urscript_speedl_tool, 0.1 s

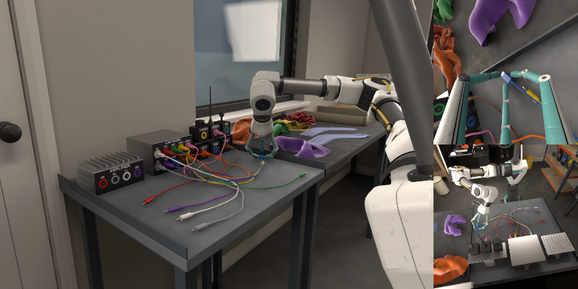R 173 334 1096, 10 81 57, -14 58 -80, 26, tips 0 -20 200, 17 10 200, -17 10 200. Base. Camera 357, 0 26 97, 100 0 0

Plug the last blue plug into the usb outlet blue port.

speedl(in_tool([0.000, 0.021, 0.021, 0.00, 0.00, 0.00]), a=5)
rq_move(216)
set_thumb([0.000, 0.000, 0.000])
set_index([0.000, 0.000, 0.000])
set_middle([0.000, 0.000, 0.000])
set_base([0.000, 0.000, 0.00])
